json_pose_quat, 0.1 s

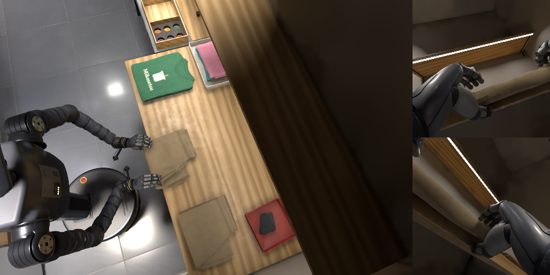R 489 -24 768, 97 -18 -19, 19 2 98, 50, tips 15 16 124, 21 80 125, 4 82 125, -12 80 121, -27 82 110. L 477 163 769, 87 -46 -16, -19 -2 -98, 52, tips 15 -14 125, 21 -81 125, 4 -82 125, -13 -82 121, -27 -83 110. Base. Camera 598 -270 2136, 15 29 -95, 96 -26 7
{"right": {"position": [0.489, -0.024, 0.768], "rotation": [0.500, 0.579, 0.508, 0.396], "gripper": 0.050, "thumb": [0.015, 0.016, 0.124], "index": [0.021, 0.080, 0.125], "middle": [0.004, 0.082, 0.125], "ring": [-0.012, 0.080, 0.121], "little": [-0.027, 0.082, 0.110]}, "left": {"position": [0.477, 0.163, 0.769], "rotation": [0.304, -0.430, 0.630, -0.570], "gripper": 0.052, "thumb": [0.015, -0.014, 0.125], "index": [0.021, -0.081, 0.125], "middle": [0.004, -0.082, 0.125], "ring": [-0.013, -0.082, 0.121], "little": [-0.027, -0.083, 0.110]}, "base": [0.000, 0.000, 0.000]}

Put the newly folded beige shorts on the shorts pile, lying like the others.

{"right": {"rotation": [0.496, 0.582, 0.508, 0.396], "gripper": 0.044, "thumb": [0.015, 0.019, 0.124], "index": [0.021, 0.076, 0.125], "middle": [0.004, 0.078, 0.125], "ring": [-0.012, 0.076, 0.121], "little": [-0.027, 0.078, 0.110]}, "left": {"gripper": 0.011, "thumb": [0.018, -0.045, 0.117], "index": [0.021, -0.063, 0.123], "middle": [0.004, -0.071, 0.124], "ring": [-0.013, -0.076, 0.121], "little": [-0.027, -0.078, 0.110]}}
